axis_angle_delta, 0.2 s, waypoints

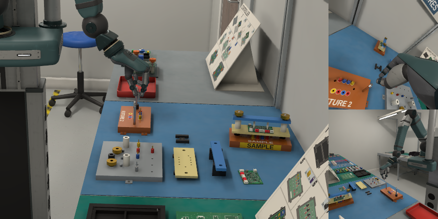R 186 441 131, -6 10 -99, 42 91 7, 0, tips 15 38 124, 16 55 126, 6 45 64. Base. Camera 1737 320 679, -93 12 -36, 11 99 4

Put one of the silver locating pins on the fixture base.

position: -5.6 0.5 -0.9; rotation: -0.02 0.09 1.00 6.5; thumb: 0.2 1.2 -0.4; index: 0.2 -1.1 -0.4; middle: 0.0 0.0 0.0
